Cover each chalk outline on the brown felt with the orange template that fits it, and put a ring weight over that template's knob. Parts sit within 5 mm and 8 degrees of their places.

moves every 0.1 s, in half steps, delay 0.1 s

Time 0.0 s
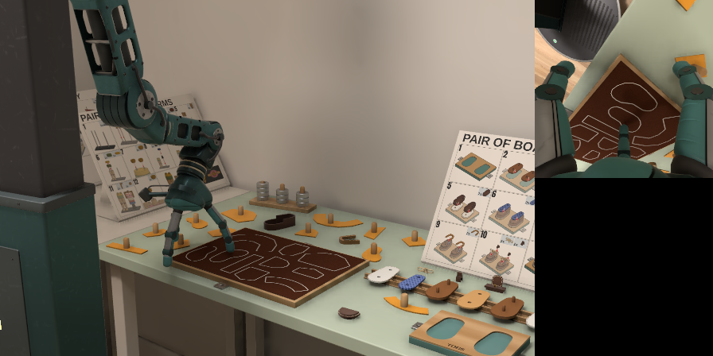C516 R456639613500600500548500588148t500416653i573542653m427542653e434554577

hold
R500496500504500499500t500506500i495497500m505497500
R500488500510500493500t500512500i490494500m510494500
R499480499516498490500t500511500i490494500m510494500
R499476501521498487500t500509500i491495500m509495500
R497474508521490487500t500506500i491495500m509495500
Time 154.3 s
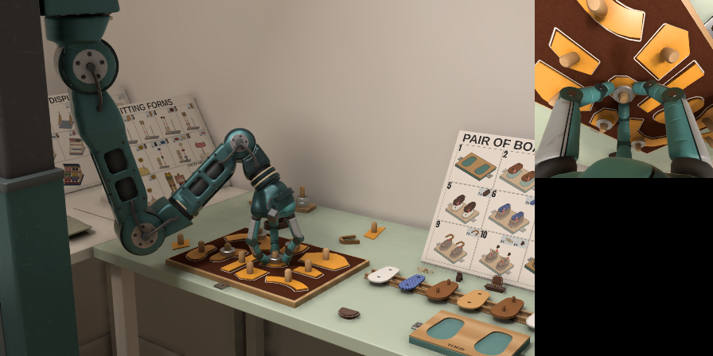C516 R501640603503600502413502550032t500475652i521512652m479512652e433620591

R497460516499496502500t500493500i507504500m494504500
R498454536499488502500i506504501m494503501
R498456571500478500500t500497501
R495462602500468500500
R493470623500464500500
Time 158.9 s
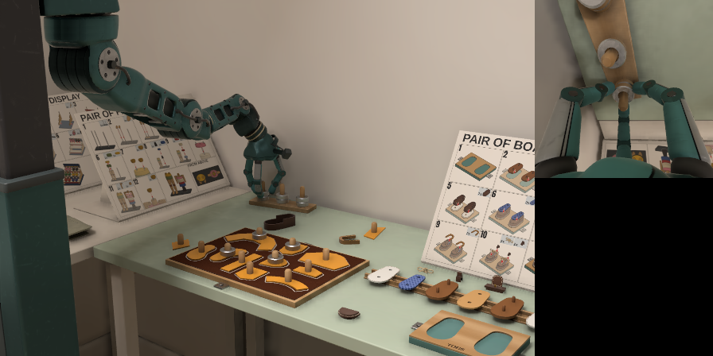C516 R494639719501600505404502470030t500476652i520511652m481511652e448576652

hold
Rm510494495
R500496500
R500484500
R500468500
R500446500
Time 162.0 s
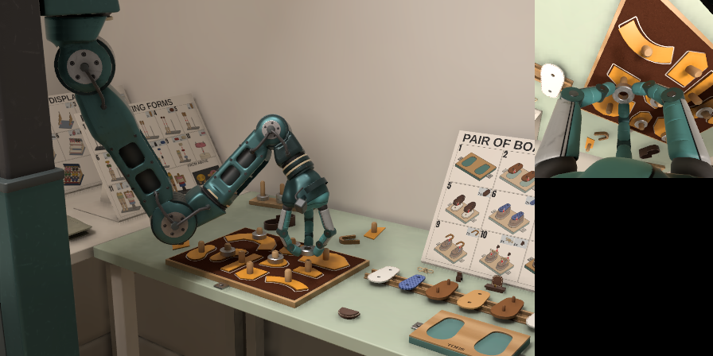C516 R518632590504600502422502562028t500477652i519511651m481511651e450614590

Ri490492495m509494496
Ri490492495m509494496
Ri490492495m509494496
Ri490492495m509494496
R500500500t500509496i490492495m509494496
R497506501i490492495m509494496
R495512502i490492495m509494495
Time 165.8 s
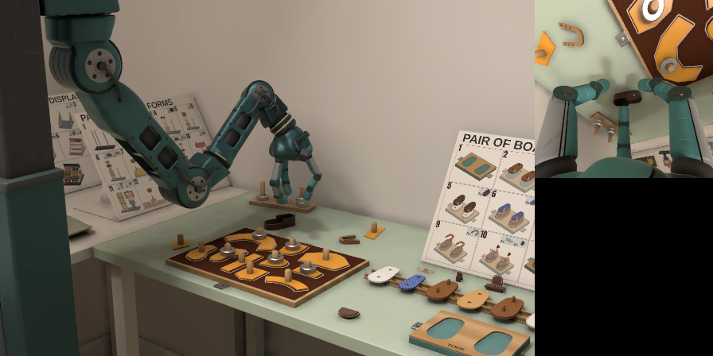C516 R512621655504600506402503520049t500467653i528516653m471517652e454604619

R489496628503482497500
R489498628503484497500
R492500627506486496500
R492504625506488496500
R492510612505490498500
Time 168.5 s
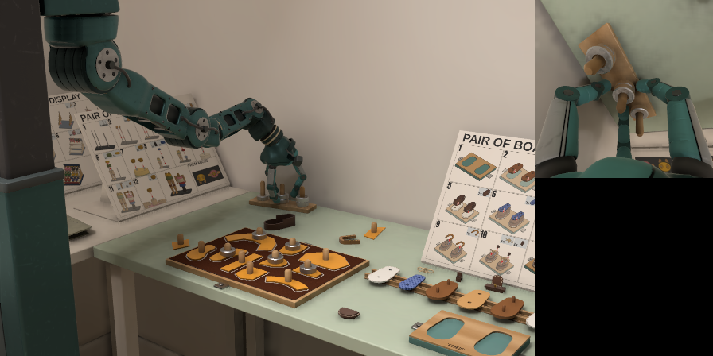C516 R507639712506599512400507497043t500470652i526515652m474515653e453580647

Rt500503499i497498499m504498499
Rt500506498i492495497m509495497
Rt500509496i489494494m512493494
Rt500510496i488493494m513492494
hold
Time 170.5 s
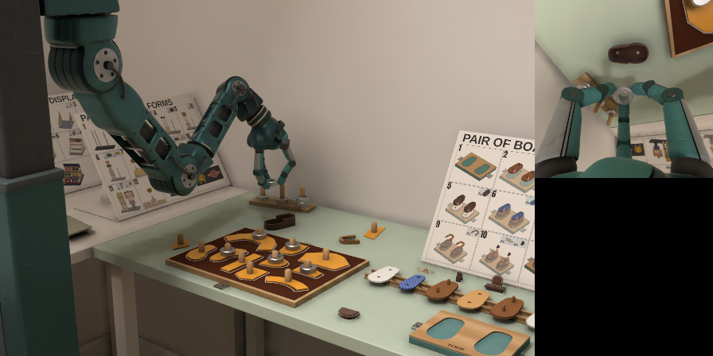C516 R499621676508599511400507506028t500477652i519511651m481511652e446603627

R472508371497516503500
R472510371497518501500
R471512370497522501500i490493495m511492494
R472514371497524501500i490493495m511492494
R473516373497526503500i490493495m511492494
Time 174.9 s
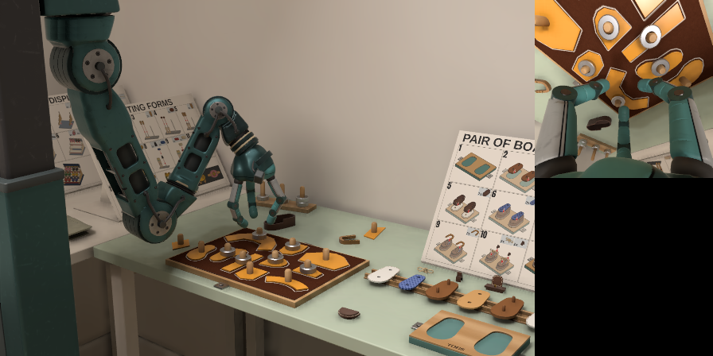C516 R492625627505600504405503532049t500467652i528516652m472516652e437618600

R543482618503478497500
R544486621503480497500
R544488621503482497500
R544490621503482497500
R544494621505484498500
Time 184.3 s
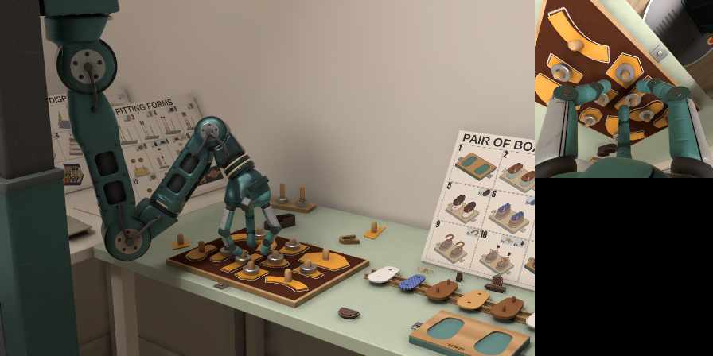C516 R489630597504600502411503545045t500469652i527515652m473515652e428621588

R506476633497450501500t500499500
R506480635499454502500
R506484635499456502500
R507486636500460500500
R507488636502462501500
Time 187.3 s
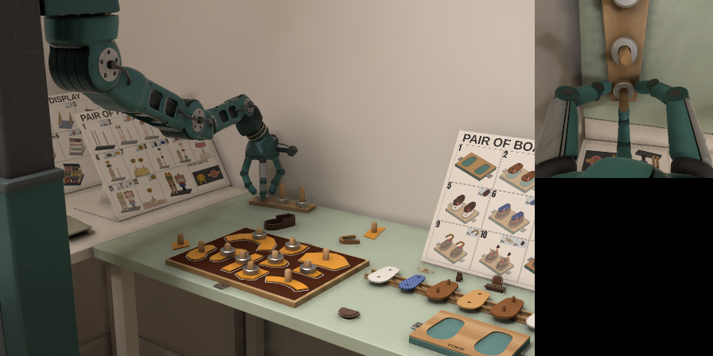C516 R494640719500600500415499447040t500470652i524514652m476514652e450575651

R500506500
hold
hold
hold
Rt500505500i495497500m505497500
Rt500511500i490494500m509495500
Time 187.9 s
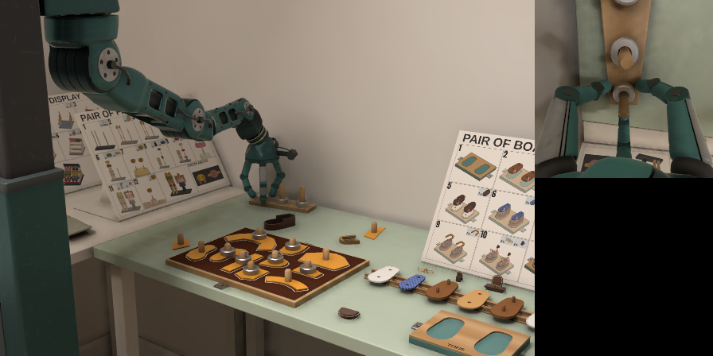C516 R494641719500600500415500447043t500470652i526515653m474515653e450575651

Rt500502499i496498498m504497498
Rt500506498i491495496m510494496
Rt500509496i488493494m513493494
Rt500511496i487492494m514492494
hold
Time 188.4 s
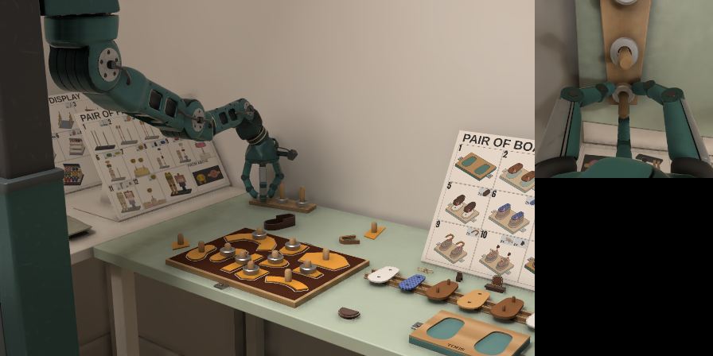C516 R494642719500600500415500447028t500477652i519511651m481511652e450575651

hold
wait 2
R500484500
R500466500
R500440500
R499424497
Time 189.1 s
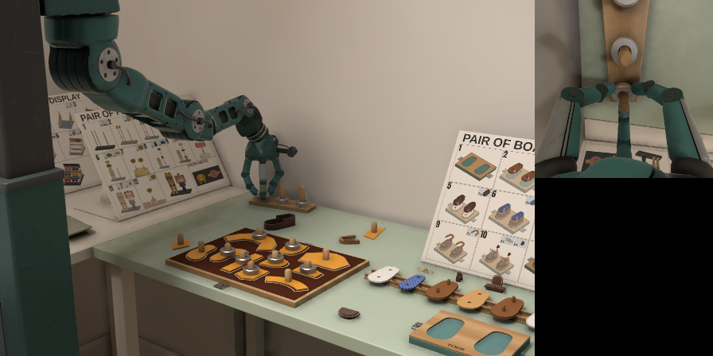C516 R494638719500600500415500447028t500477652i519511651m481511652e449576651

R499428491
R501444477500502500500
R506464444500506500500
R508476410500510500500
R512486381499514502500
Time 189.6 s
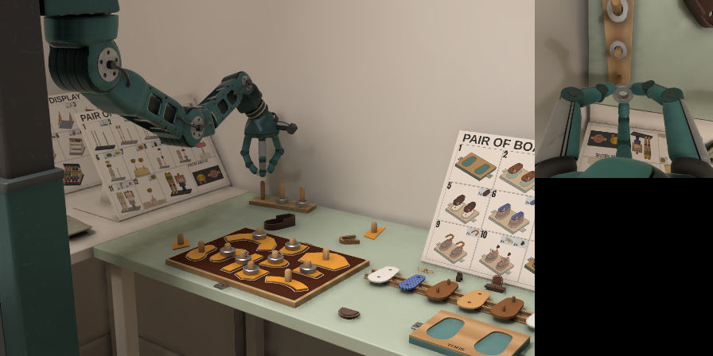C516 R495623714500600501414501448028t500477652i519511651m481511652e449581648

R511490368497518501500
R513494362497520501500
R513498362497522501500
R513500362499524502500
R513502362497524501500
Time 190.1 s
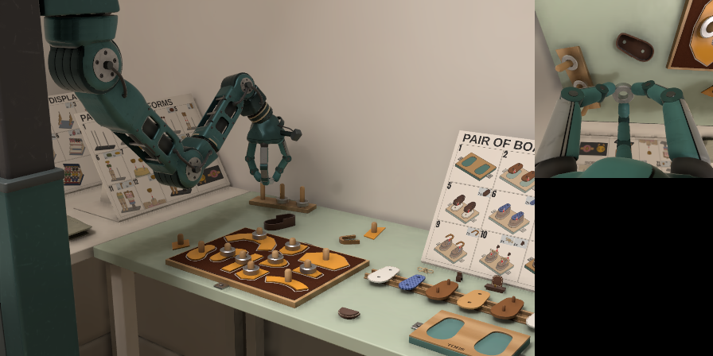C516 R498620681500600501407500462028t500477652i519511651m481511652e449600630

R513504362497526501500
R512506364498528499500
R514508365498532499500
R515508363497534501500
R514508360497536501500
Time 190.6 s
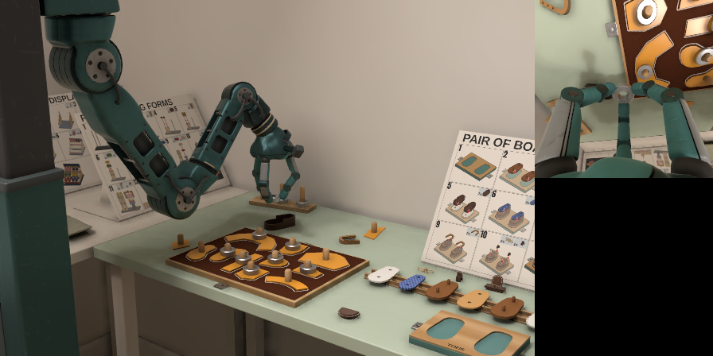C516 R501621646501600501401501485028t500477652i519511651m481511652e448610612

R513510362499536502500
R515512363500538500500
R514514365498540499500
R512516366498542499500
R513518368497542501500
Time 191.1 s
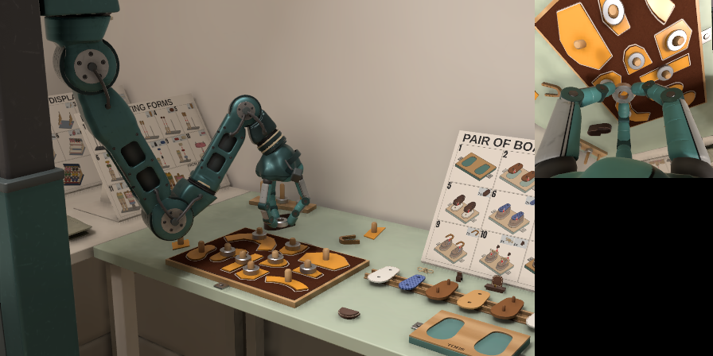C516 R504624610500600501402500519028t500477652i519511651m481511652e446615596

R512520379497538501500
R512524396498532499500
R507526423498524499500
R505526448498516499500
R502520475498508499500
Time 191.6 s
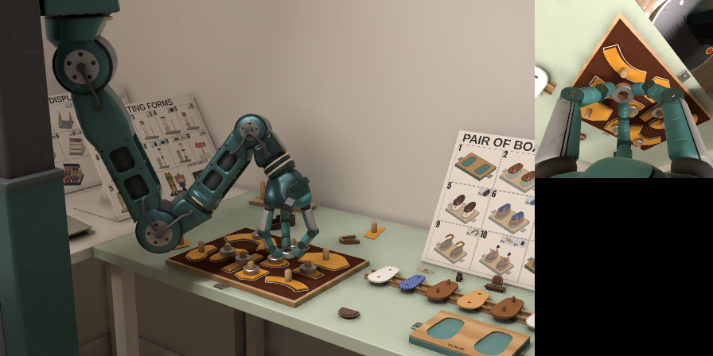C516 R507629581500600501412500548028t500477652i519511651m481511652e444617586

R501514492
hold
hold
hold
R498504499
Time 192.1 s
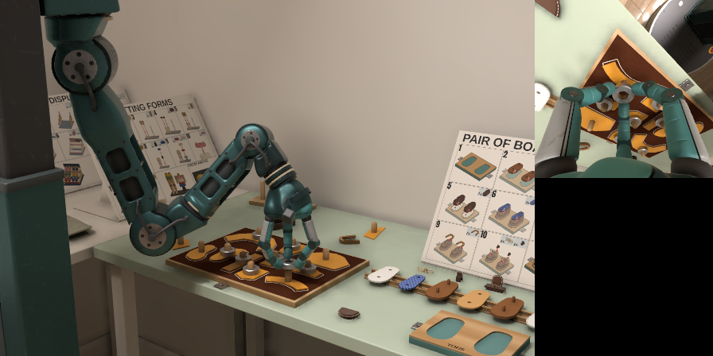C516 R507633578500600500414500551028t500477652i519511651m481511652e442618585

R498512499
R497520501
R497524501
R500522500i489493495m512492494
R500520500
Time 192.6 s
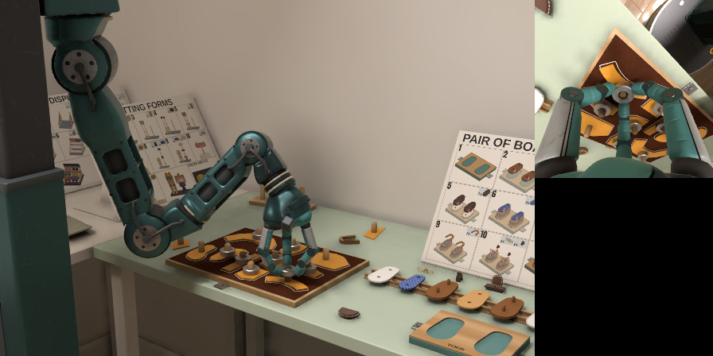C516 R507637578500600500414500551028t500477652i519511651m481511652e439619584

R500514500
R500508500
hold
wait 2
R500500500t500505498i494497498m506496497
R500502500t500501500i499500500m501500500
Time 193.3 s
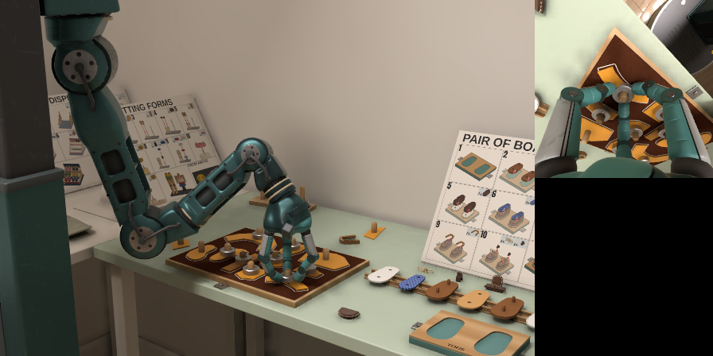C516 R507640578500600500414500551028t500477652i519511651m481511652e437619584

R500500500t500499500i501500500m499500500
R500496500t500498500i501501500m499501500
R500484500t500498500i502501500m498501500
R499472502t500497500i502501500m498501500
R502456512500498500500t500493500i507504500m493504500
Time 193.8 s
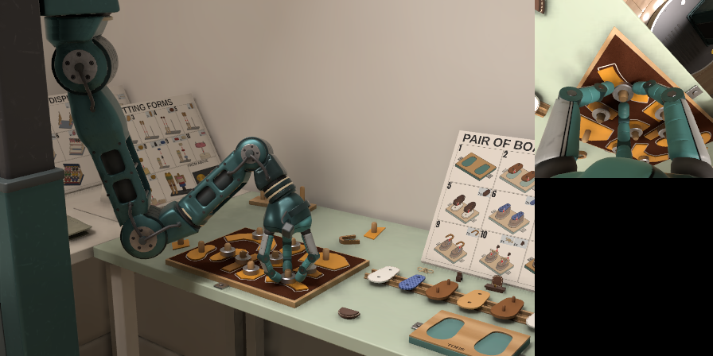C516 R507639578500600500414500551033t500474652i521512652m479512652e438619584

R503446528500494500500i507504500
R508440558499488502500m494503500
R511442587500482500500
R511446607501478498500
R512452616502476494500
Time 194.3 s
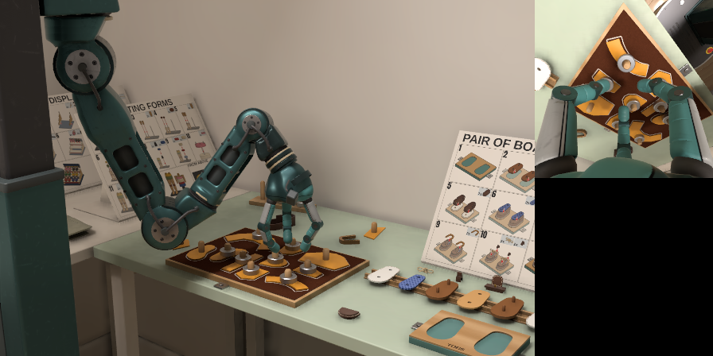C516 R508625589501600500410501544048t500467652i528516652m472516652e448615589

R512458620503476493500
R512462620502476494500
R512464620501478498500
R514466621502480501500
R515468622501480503500
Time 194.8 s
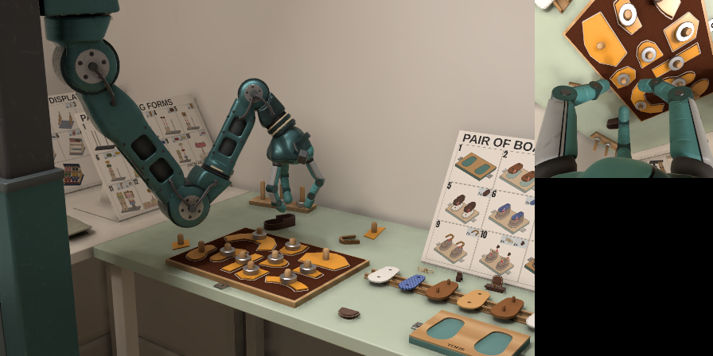C516 R511614620505600501403504524049t500467652i528516652m471517652e455609605

R515470622499480506500
R515470624498482506500
R515470624498486504500
R515472624499488502500
R514474621502488501500
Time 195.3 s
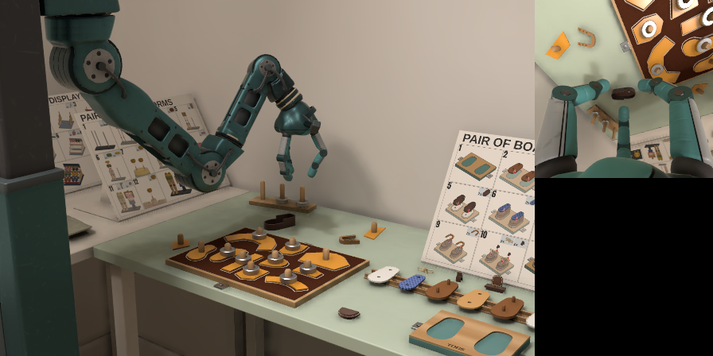C516 R515606652500600499400500508049t500467652i528516652m471517652e462596624

R513474623502490501500
R515474624503492499500
R515476622501494498500
R515476617501496498500
R513480603503498499500
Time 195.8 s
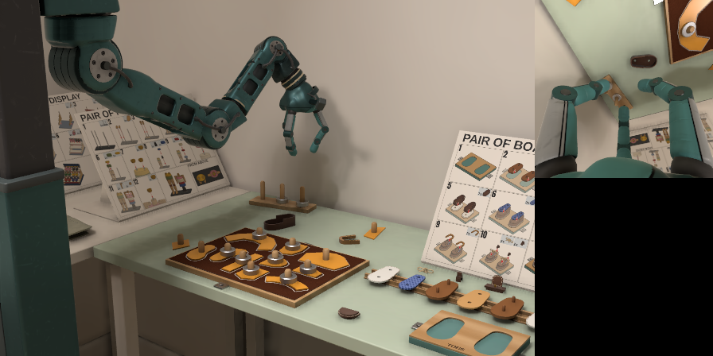C516 R518600684499600499400499500049t500467652i528516652m471517652e464576641

R511484585503498499500
R509488560
R508492536
R506498518
R503500508
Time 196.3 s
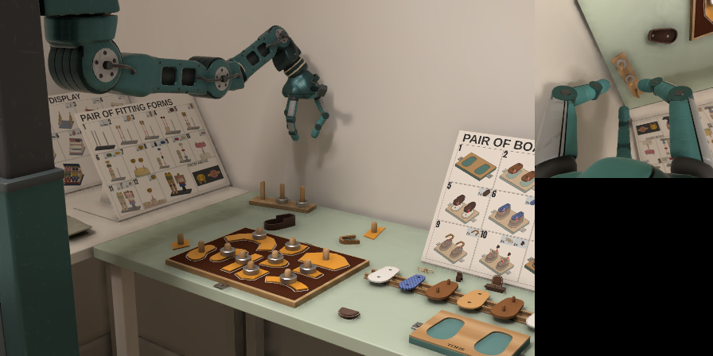C516 R520596704499600499400499498049t500467652i528516652m471517652e465551652

R503500503
hold
hold
hold
R500504500
R500514500e500522500
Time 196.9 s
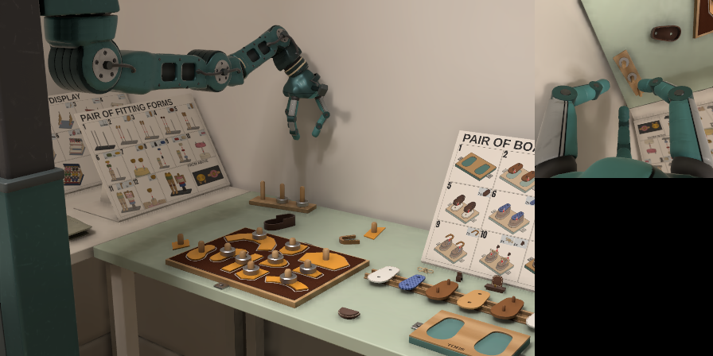C516 R521596705500600500400500498049t500467652i528516652m471517652e465549652

R500528500e499536497
R500544500e500550500
R500550500e500552500
R500562500e498558499
R500560500e498556499
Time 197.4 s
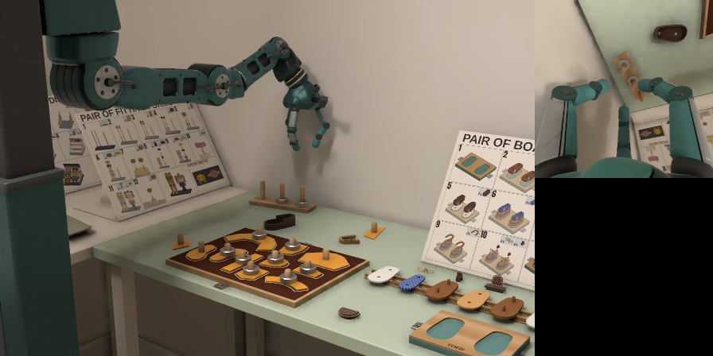C516 R521604705500600500400500498049t500467652i528516652m471517652e465558652

R500554500e500554500
R500550500e500552500
R500546500e500548500
R500544500e500548500
R500542500e500546500
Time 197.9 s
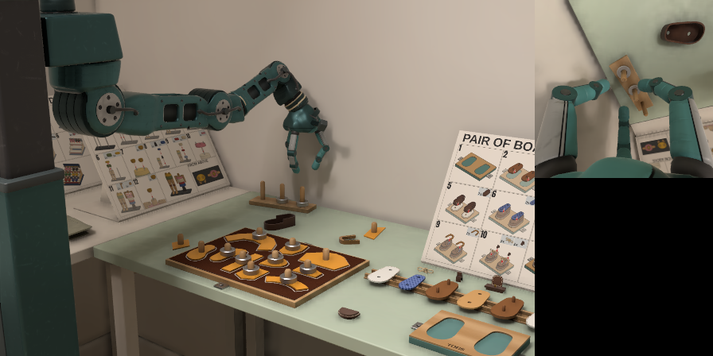C516 R521619705500600500400500498049t500467652i528516652m471517652e465572652

R500536500e500542500
R500522500e500526500
hold
hold
hold
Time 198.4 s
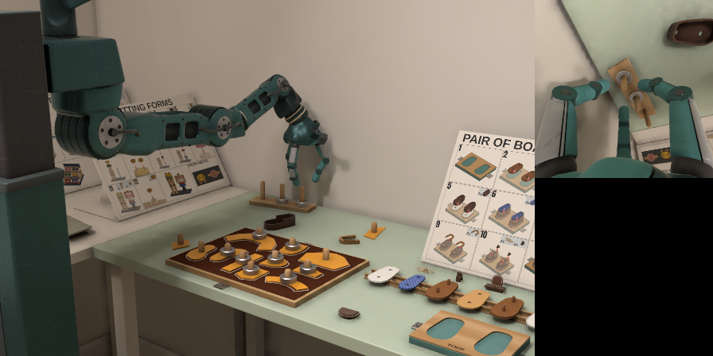C516 R521626705500600500400500498049t500467652i528516652m471517652e465580652

hold
hold
R499528502t500502500i498499500m502499500
R499554502501500498500i496498499m504498499
R498566499t500501500i499499500m501499500
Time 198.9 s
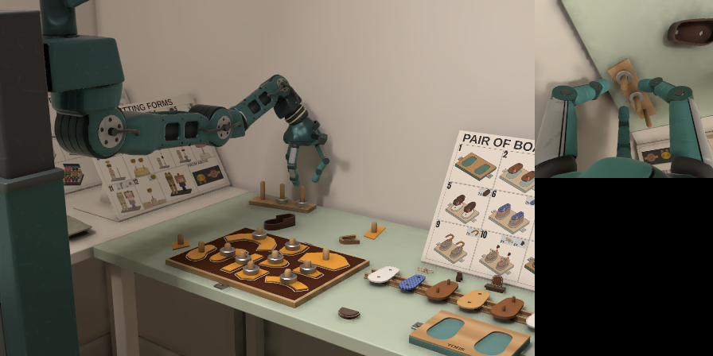C516 R521628705500600500400500498048t500468652i528516652m472516652e465580652

R500558500t500502500i497499500m503498500
R502542501t500506499i493496498m507496498
R500526500t500501500i499500500m501499500
R500512500t500499501i502501501m498501501
hold
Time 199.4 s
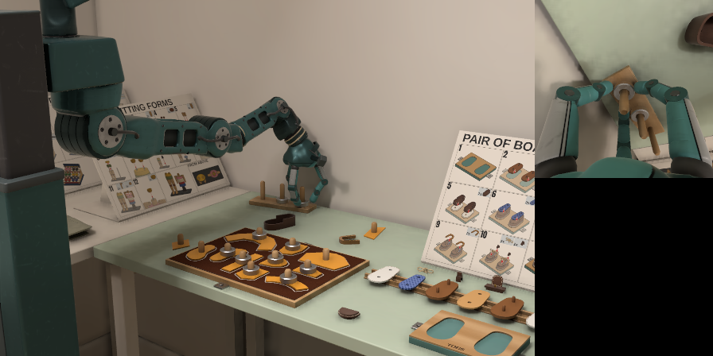C516 R520641705500600500400500498036t500473651i522513651m478513651e464586651

R501502503
hold
R500500500
hold
hold
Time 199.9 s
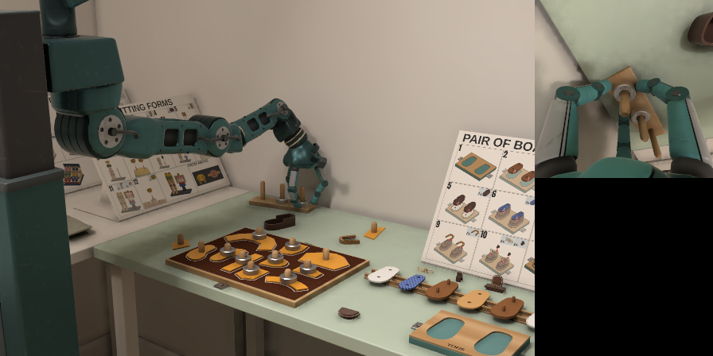C516 R521641705501600500400501498043t500470653i526515652m474515653e464586651

Rt500503500i498499500m503499500
Rt500509500i493496500m507496500
R498500499t500502499i498499499m502499499
Rt500505498i493496497m508496497
R500500500t500508496i489494495m511494495
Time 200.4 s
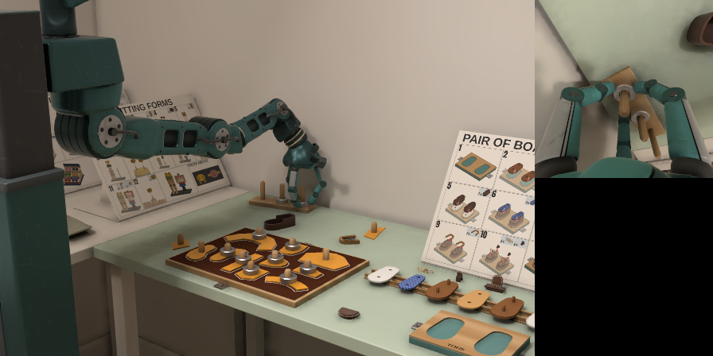C516 R520641705500600500400500498034t500475652i522513652m478513652e464587651

Rt500507499i492496498m508496498
Rt500505499i495497499m504497499
Rt500505498i494496498m506497498
R500498500t500507497i492495497m508496497
R500488500
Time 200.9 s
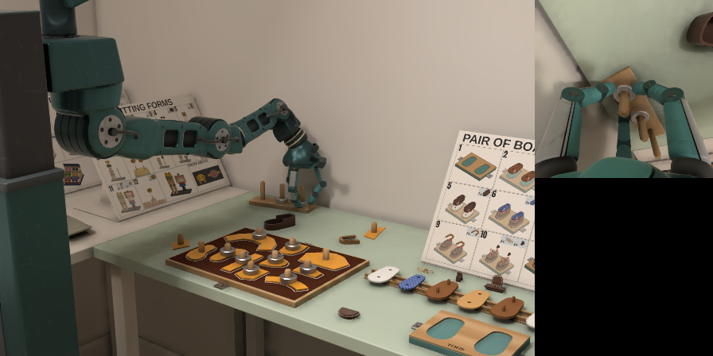C516 R520641705500600500400500498029t500477652i520511652m481511651e464587651

R500472500
R500448500i491495496m508495496
R501428498
R500426496t500509496i490494495m510494495
R502438490t500510496i488493494m511494495
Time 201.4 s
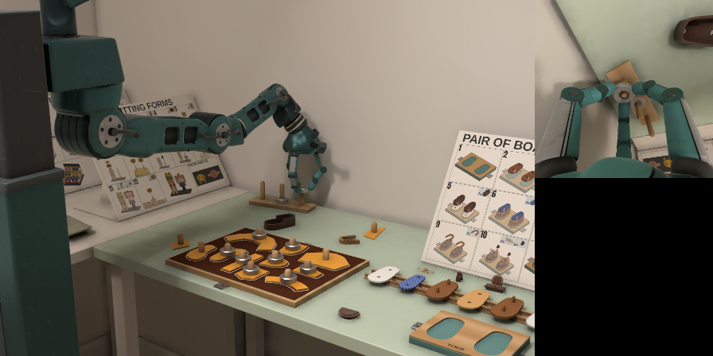C516 R520630705501600500400501498029t500477652i520511652m481511651e464584651

R508450466499504502500
R515460439499510502500
R522474414500514500500i489493495
R525484400500516500500
R527492396499518502500
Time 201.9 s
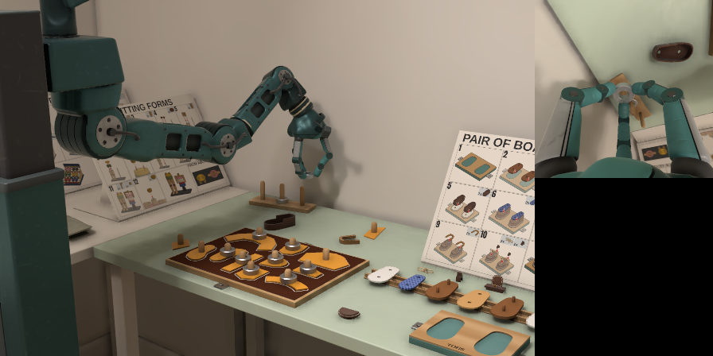C516 R524619691501600500400501505028t500477652i519511651m481511651e467589648

R528496394499518502500
R528504394499520502500
R527512396497520501500
R525516406498518499500
R520522417500516500500
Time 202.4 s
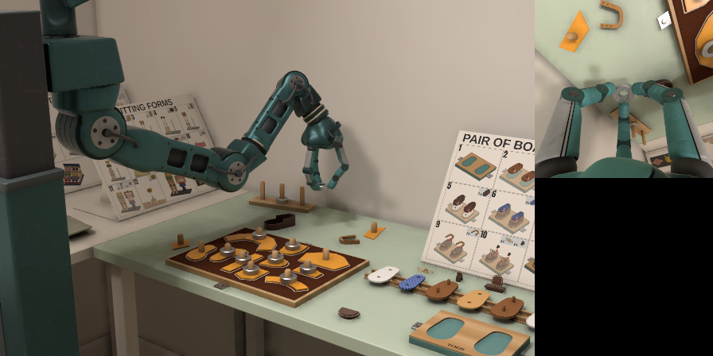C516 R531620664500600500402500522028t500477652i519511651m481511651e474601635

R515526439500512500500
R510528461499508502500
R506520481
R502512494498502499500
hold
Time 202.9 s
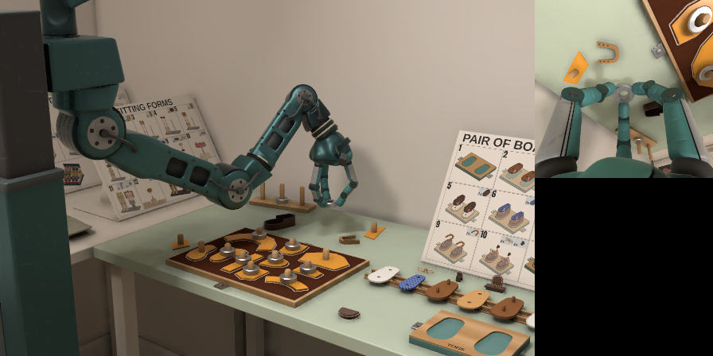C516 R534626652499600501405499530028t500477652i519511651m481511651e476609627

hold
hold
R500498500
R500490500e500490500
R500476500e500476500
R500460500e502460501
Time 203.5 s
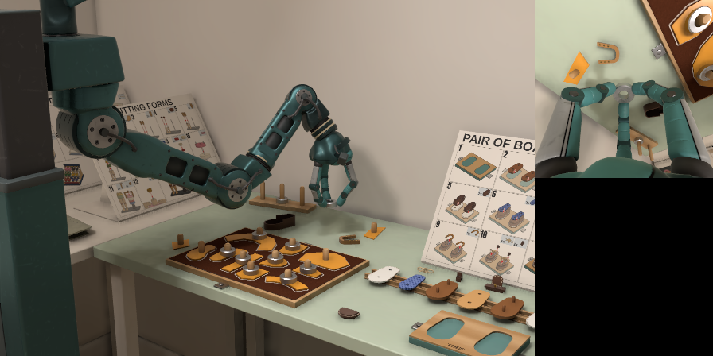C516 R534625652500600500405500530028t500477652i519511651m481511651e475608627

R498448499e504452502
R500444500e504450502
R500452500e502454501
R500458500e500456500
R498460499e500458500
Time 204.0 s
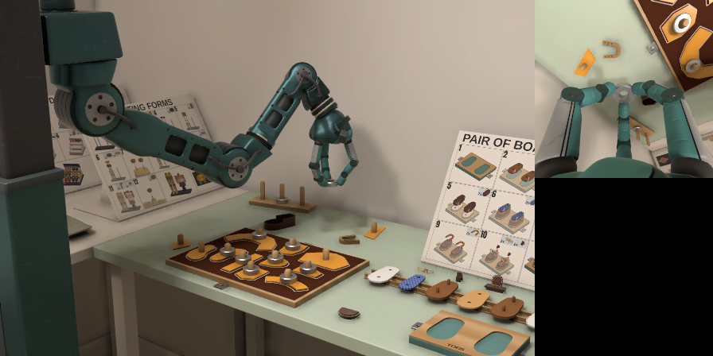C516 R534612652500600500405500530028t500477652i519511651m481511651e476597628

R500458500e500458500
R500462500e498460499
R500474500e497468497
hold
hold
